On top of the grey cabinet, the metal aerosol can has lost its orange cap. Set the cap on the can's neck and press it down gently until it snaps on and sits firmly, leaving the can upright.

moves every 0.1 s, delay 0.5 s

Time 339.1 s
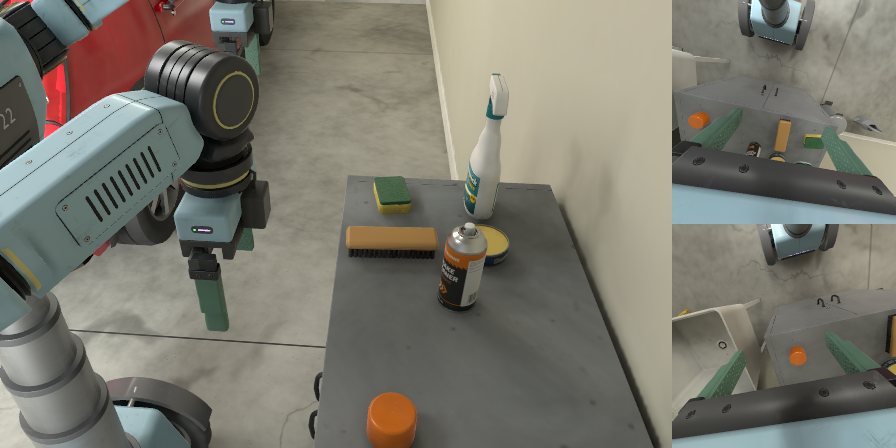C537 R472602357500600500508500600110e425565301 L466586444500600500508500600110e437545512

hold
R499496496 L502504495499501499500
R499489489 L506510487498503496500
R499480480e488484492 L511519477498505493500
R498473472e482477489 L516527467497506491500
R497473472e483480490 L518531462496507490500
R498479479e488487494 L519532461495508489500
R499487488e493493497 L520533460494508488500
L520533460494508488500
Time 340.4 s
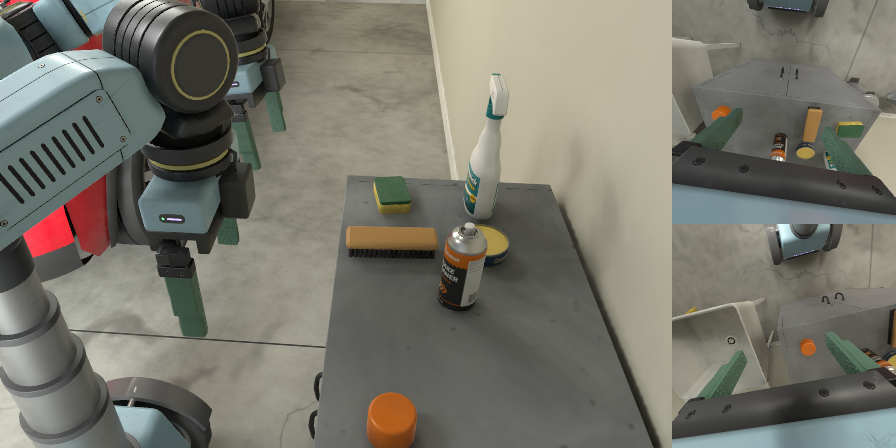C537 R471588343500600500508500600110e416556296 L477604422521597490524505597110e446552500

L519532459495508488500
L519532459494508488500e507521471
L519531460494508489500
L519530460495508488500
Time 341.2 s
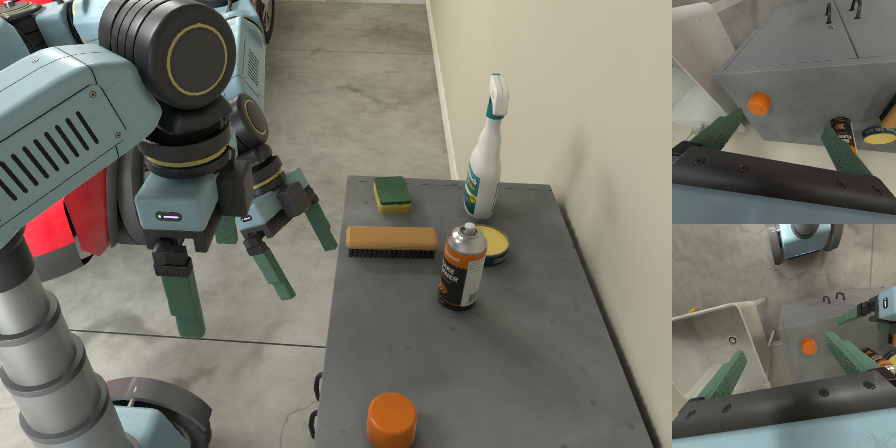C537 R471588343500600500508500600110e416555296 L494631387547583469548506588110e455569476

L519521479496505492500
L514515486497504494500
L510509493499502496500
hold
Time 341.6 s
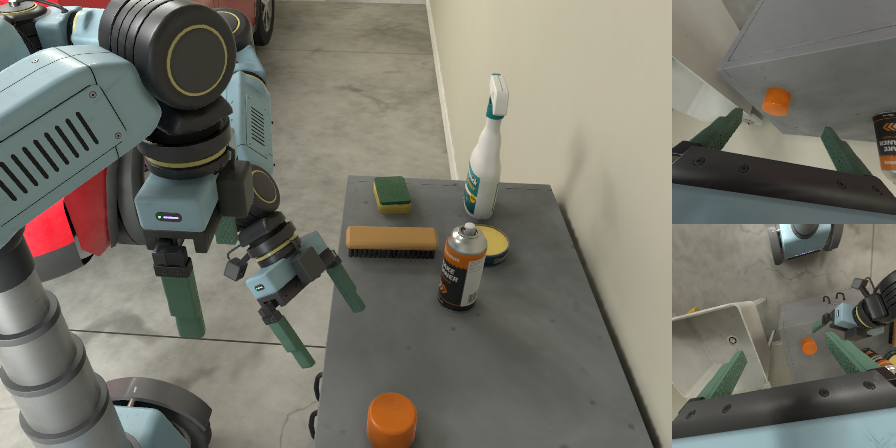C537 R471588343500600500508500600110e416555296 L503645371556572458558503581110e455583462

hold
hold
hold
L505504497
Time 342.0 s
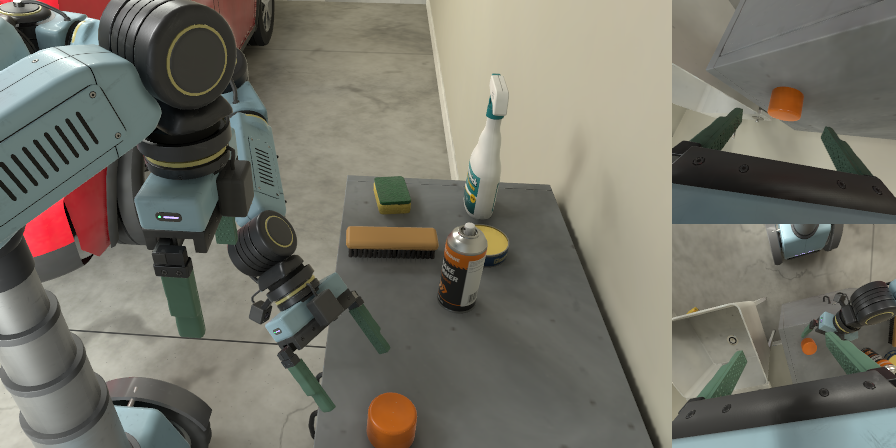C537 R471588343500600500508500600110e416555296 L509652364559565452563500578110e453590457

L510509493
L514515489
L517517487500500500484
L518518486
L518517486500500500477
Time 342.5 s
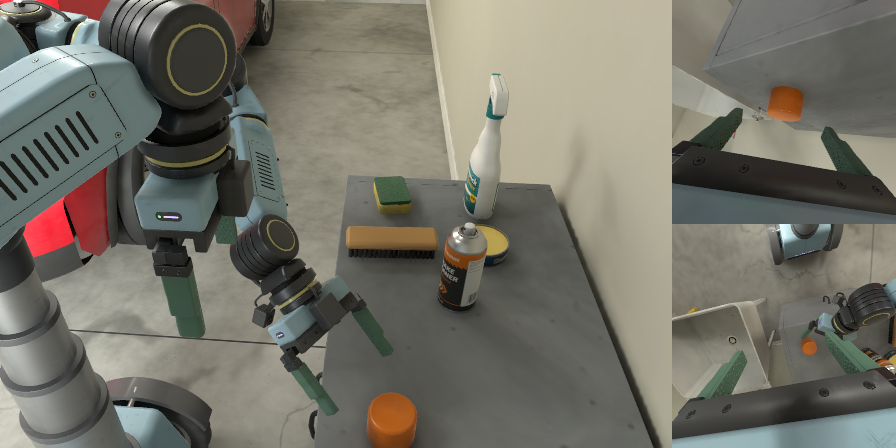C537 R470588343500600500508500600110e416555296 L510653363560564452563500578110e453591455

L515514488
L510509492
L505504497
hold
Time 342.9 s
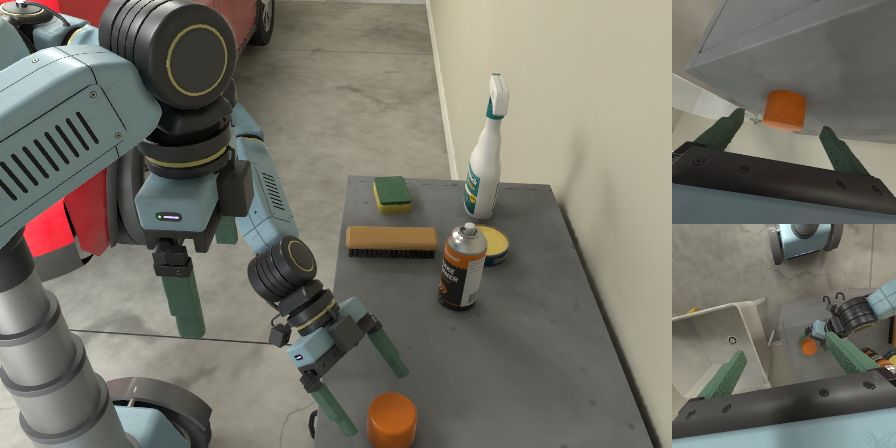C537 R471588343500600500508500600110e416555296 L517660358559565452563500578094e448597443

hold
L500500500500500499476
hold
hold
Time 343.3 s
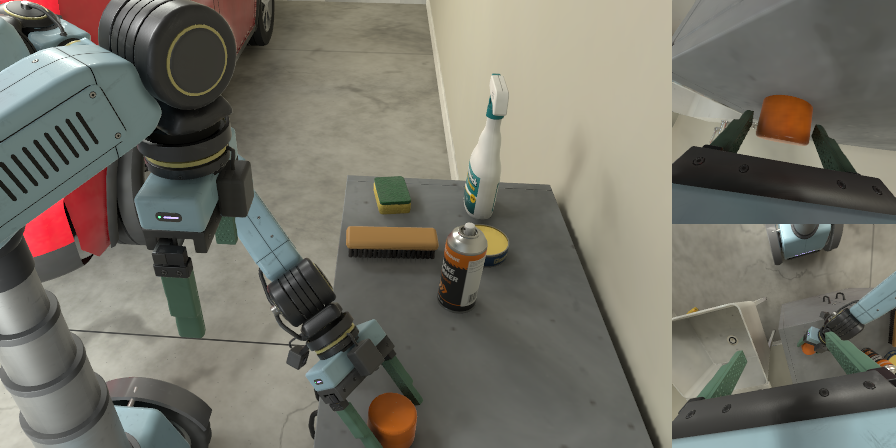C537 R470588343500600500508500600110e416555296 L522664355559565452563500578082e439604431

hold
hold
L500500500500500500493
hold
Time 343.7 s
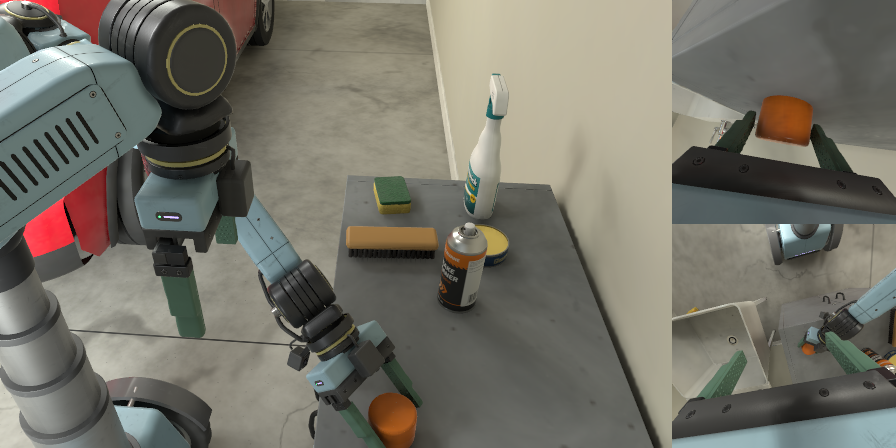C537 R471588343500600500508500600110e416555296 L522664354560564452563500578065e439604431

hold
L502490503500499501490
L504478507500497501500
L507465514500495500500
L509458521500494500500
L513457528500494500500
L515460532500494500500
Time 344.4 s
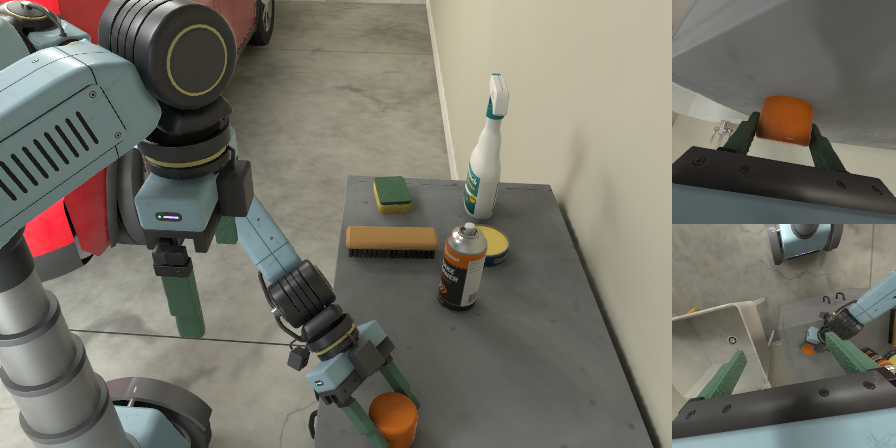C537 R470588343500600500508500600110e416555296 L522663355560565452562500578064e441602432

L517462535500494500500
L518463536500493500500
L518463537500493500500
L518465538500494500500
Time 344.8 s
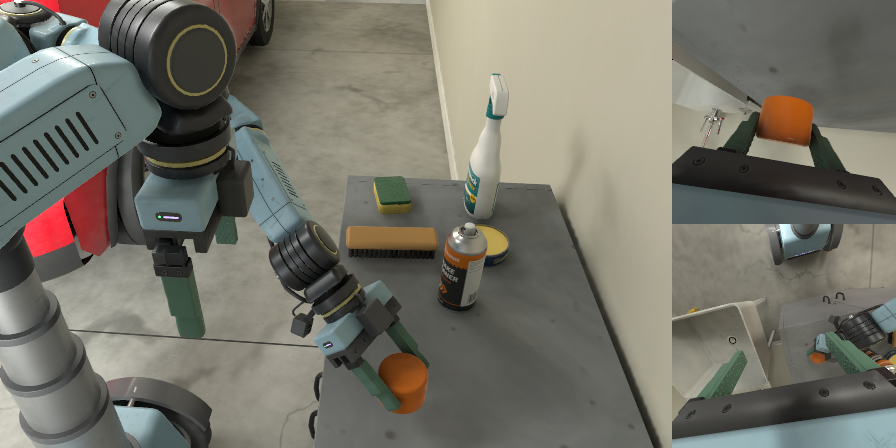C537 R470588343500600500508500600110e416555296 L526646363564564457556500583064e450588445

L519471541500494500500
L521478545500493500500
L522487547500493500500
L522494546500494501500
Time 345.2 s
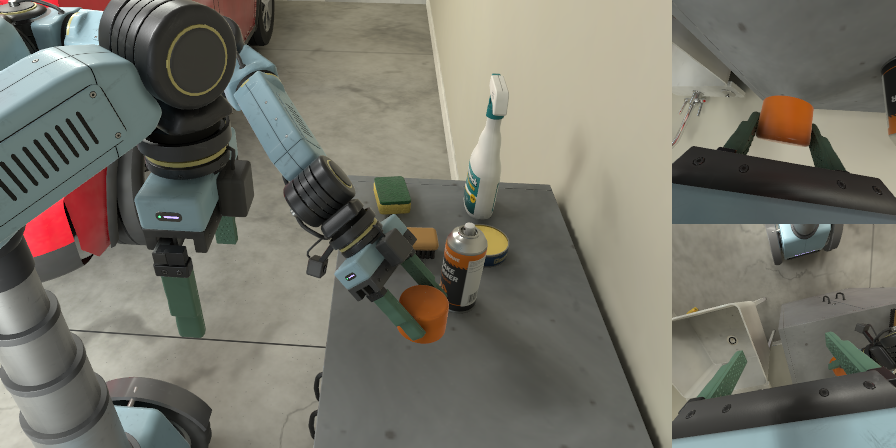C537 R471588343500600500508500600110e416555296 L533629379568564464547500588064e454576458

L519499541500495500500
L516501535500495500500
L512502526501496500500
L508501517
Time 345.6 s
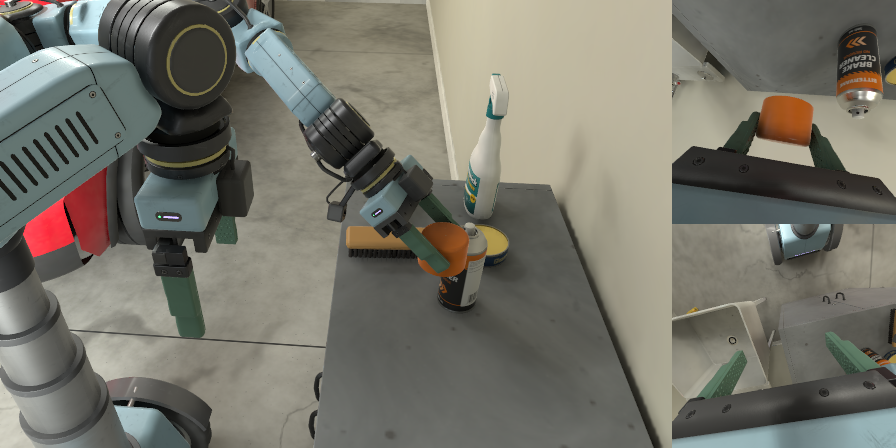C537 R471588343500600500508500600110e416555296 L542619398571564470538500592064e455570470

L504501508500499500500
hold
hold
hold
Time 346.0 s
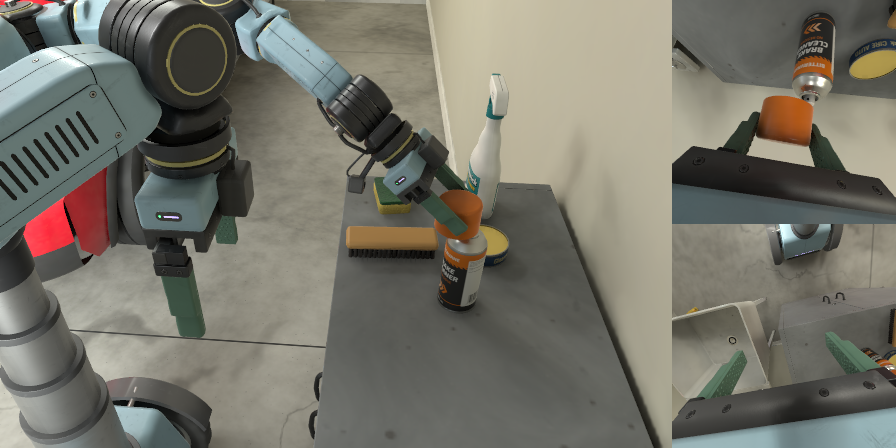C537 R471588343500600500508500600110e416555296 L549619414572564476532500595064e455571477

hold
L507501502500500498500
L514503505500500497500
L513511505500500498500
L507518502
L502522500500500499500
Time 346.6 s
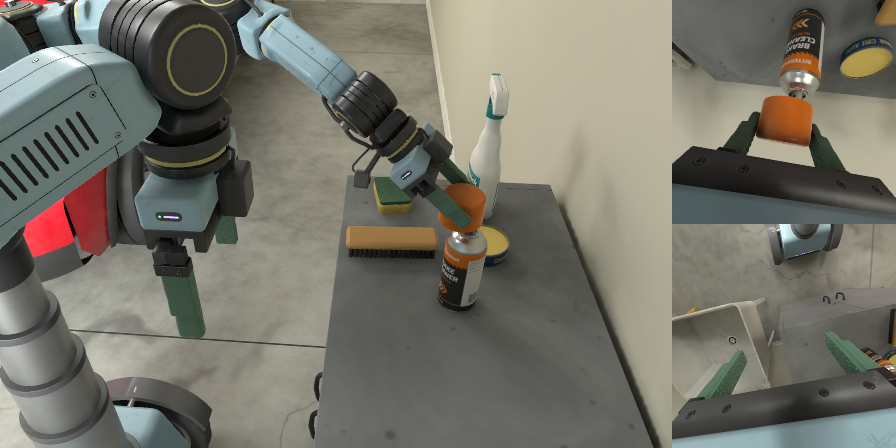C537 R471588343500600500508500600110e416555296 L550619416573564476531500595064e455571478

L500520500
L500516500
L500511500
L499509500500500501500
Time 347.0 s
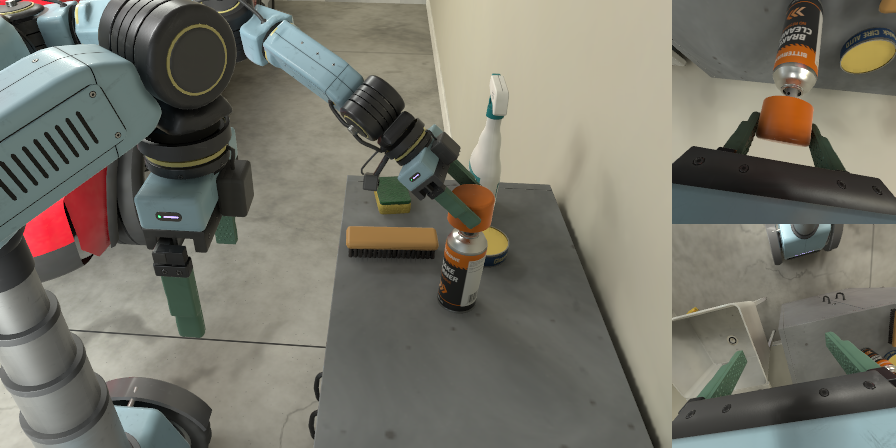C537 R471588343500600500508500600110e416555296 L554623417574563476531499595064e456575476

L499509500
L499512500501500502500
L499515500
hold
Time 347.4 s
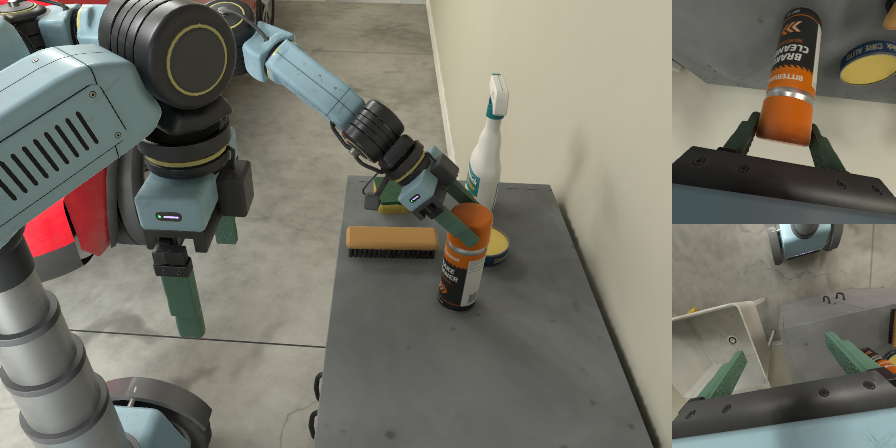C537 R471588343500600500508500600110e416555296 L554630417575562476531499595064e456579475

hold
L499508500
L499502500501500501500
L499498500500500500500
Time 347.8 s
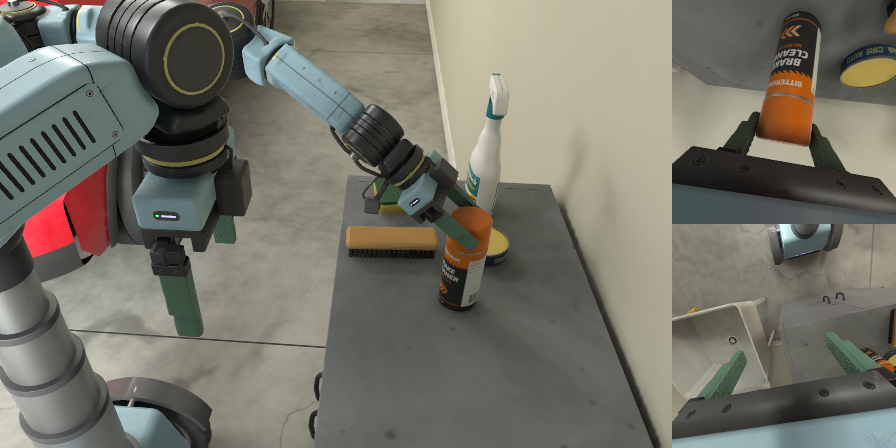C537 R470588343500600500508500600110e416555296 L554631417575562476531499595064e456580474

L500494500
hold
L500494500
hold
hold
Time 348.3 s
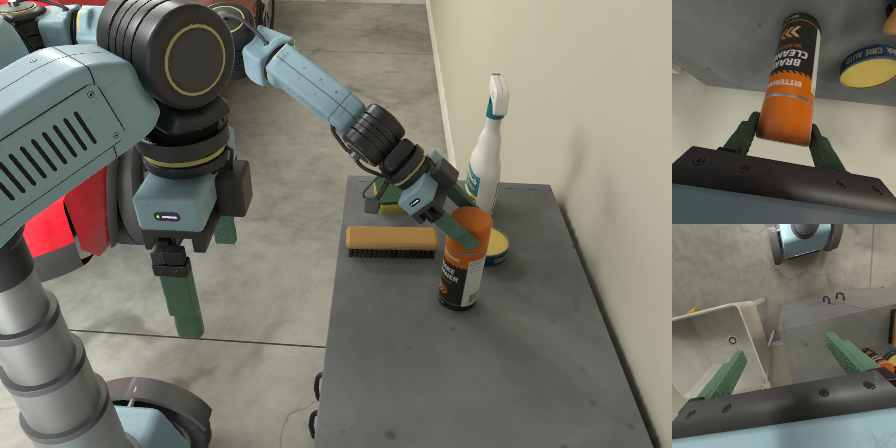C537 R471588343500600500508500600110e416555296 L554631417574562476531499595064e456579475

hold
L500503500
L500506500500500500517
hold
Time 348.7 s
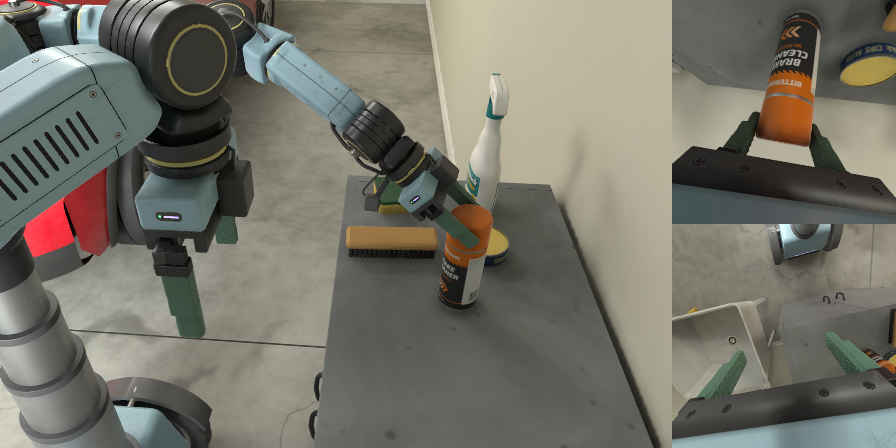C537 R471588343500600500508500600110e416555296 L554629417574562476531499595064e456579475

hold
hold
L499500500
L493494502
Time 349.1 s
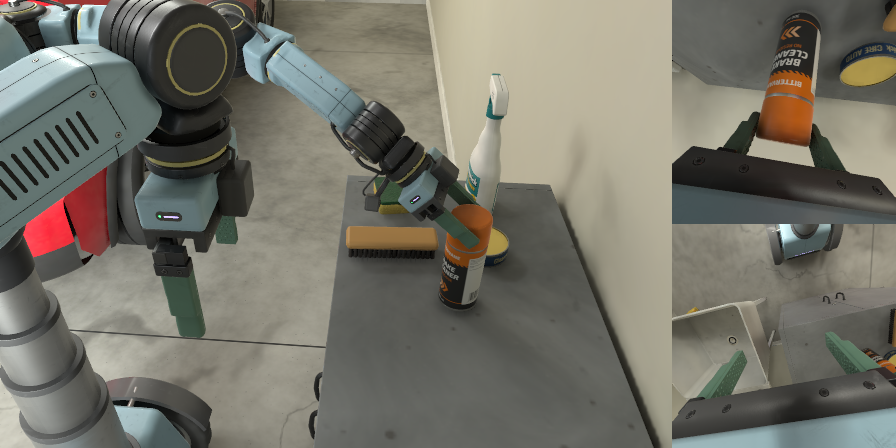C537 R471588343500600500508500600110e416555296 L554631417574562476531499595068e456580474

L486485505500500500529
L478475508
L471469510
L468465511
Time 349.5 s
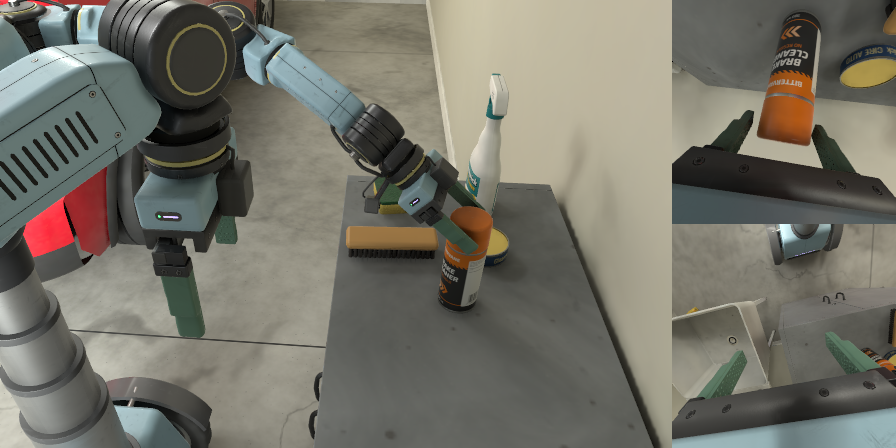C537 R471588343500600500508500600110e416555296 L554631417575562476531499595081e456579475

L469466510500500500500
L476474507
L484483505
L492492503
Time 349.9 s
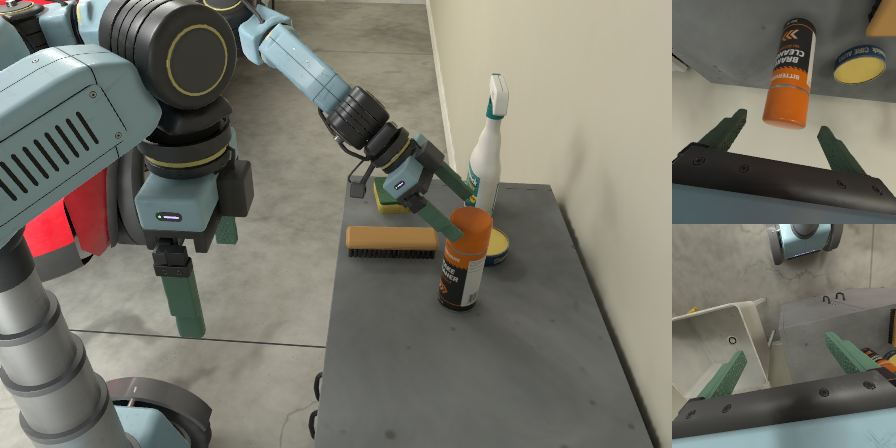C537 R471588343500600500508500600110e416555296 L545621420575562476531499595110e454570486

hold
L500500500
hold
hold
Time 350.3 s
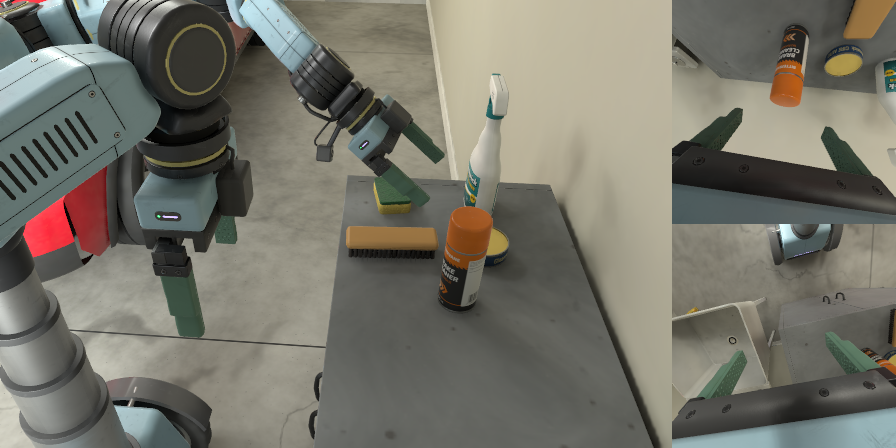C537 R470588343500600500508500600110e416555296 L534610424575562476531499595110e451562496

hold
hold
hold
hold
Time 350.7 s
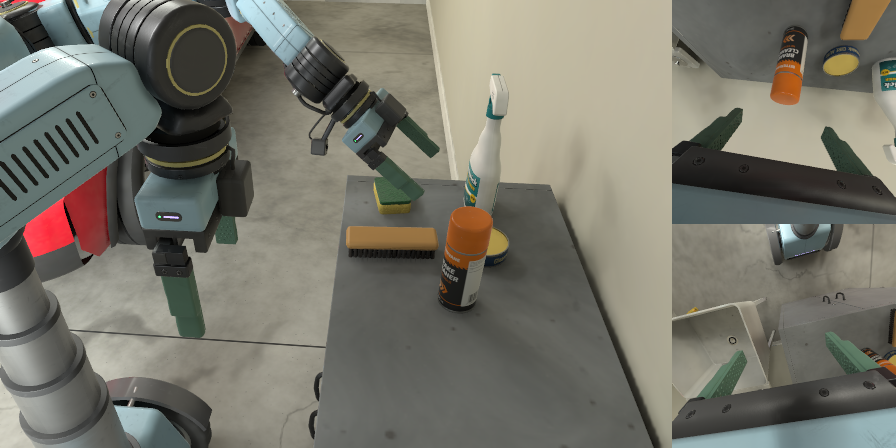C537 R471588343500600500508500600110e416555296 L534609424575562476531499595110e450562497

hold
hold
hold
hold
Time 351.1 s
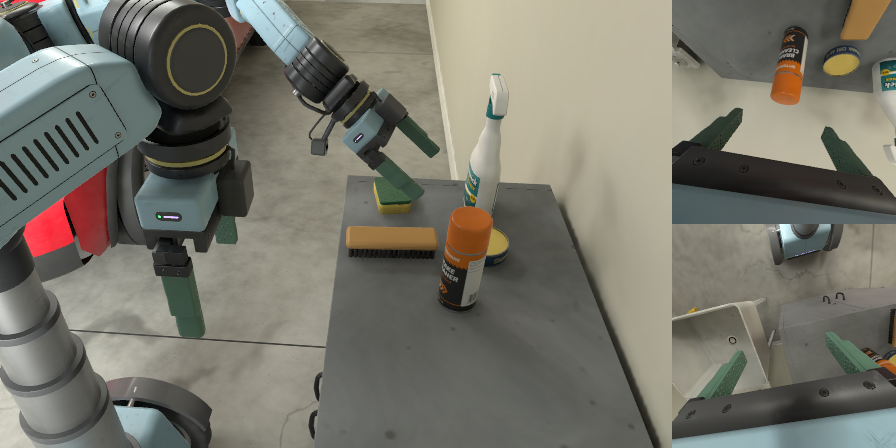C537 R471588343500600500508500600110e416555296 L534609424575562476531499595110e450562497

hold
hold
hold
hold
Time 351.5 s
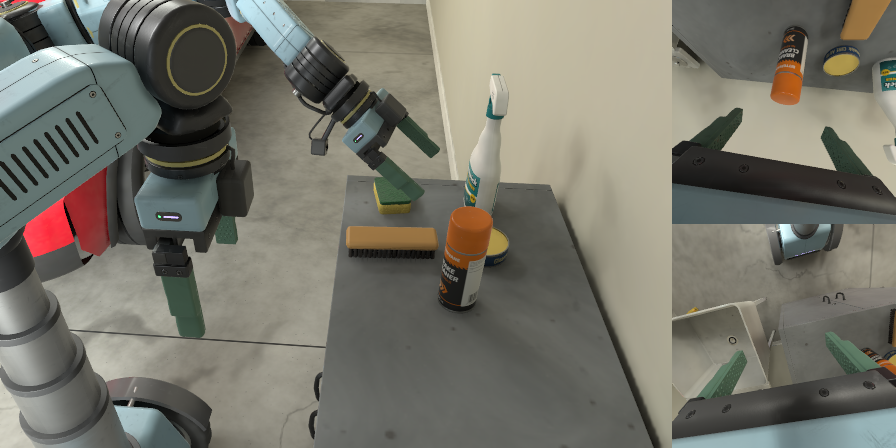C537 R471588343500600500508500600110e416555296 L534609424575562476531499595110e450562497

done
